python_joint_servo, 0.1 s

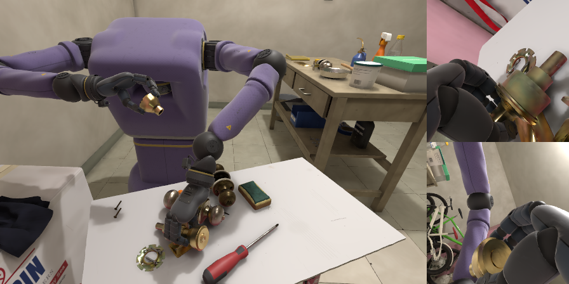R joints 111 31 -90 111 10 8 44, 559 88 282, 33 80 -51, -38 60 70, 39, tips 16 12 106, 26 67 107, 7 67 107. L joints 121 34 -124 82 61 -27 35, 765 212 41, 16 17 -97, -81 58 -3, 18, tips 20 -25 105, 26 -59 106, 7 -59 106. Torso joints 27. Camera 1088 278 461, -87 -3 -48, -4 100 1
right.servo_j([1.934, 0.544, -1.577, 1.941, 0.173, 0.148, 0.766])
right.gripper.move(0.039)
right.move_thumb(0.016, 0.012, 0.106)
right.move_index(0.026, 0.067, 0.107)
right.move_middle(0.007, 0.067, 0.107)
left.servo_j([2.118, 0.585, -2.167, 1.431, 1.060, -0.473, 0.604])
left.gripper.move(0.018)
left.move_thumb(0.020, -0.025, 0.105)
left.move_index(0.026, -0.059, 0.106)
left.move_middle(0.007, -0.059, 0.106)
torso.move(0.027)

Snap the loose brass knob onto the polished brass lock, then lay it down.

right.servo_j([1.934, 0.544, -1.577, 1.942, 0.173, 0.147, 0.766])
right.gripper.move(0.025)
right.move_thumb(0.021, 0.058, 0.087)
right.move_index(0.026, 0.033, 0.092)
right.move_middle(0.007, 0.047, 0.101)
left.servo_j([2.188, 0.603, -2.157, 1.469, 1.140, -0.513, 0.551])
left.gripper.move(0.004)
left.move_thumb(0.019, -0.054, 0.091)
left.move_index(0.026, -0.035, 0.095)
left.move_middle(0.007, -0.046, 0.101)
